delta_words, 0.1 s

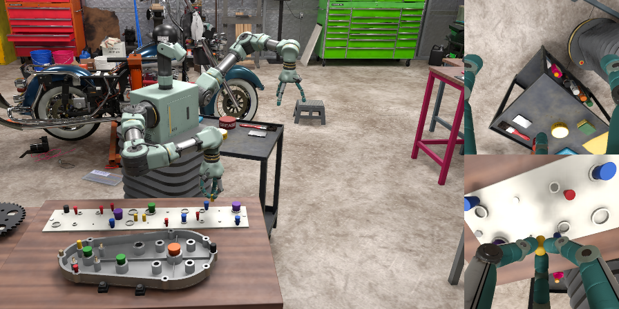R -66 824 1391, 0 100 -1, -71 0 70, 9, tips 0 -14 146, 9 6 146, -11 6 146. L 276 610 1951, 0 100 0, -56 0 -83, 142, tips 0 82 147, 71 -41 147, -71 -41 147. Base. Camera 1909, 1 42 91, 100 -1 0

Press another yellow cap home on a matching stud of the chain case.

R left 49 up 16 near 48 tipaway 0 close 9t500505498i493496496m507496497 L left 1 near 1 tipaway 0 B500500500
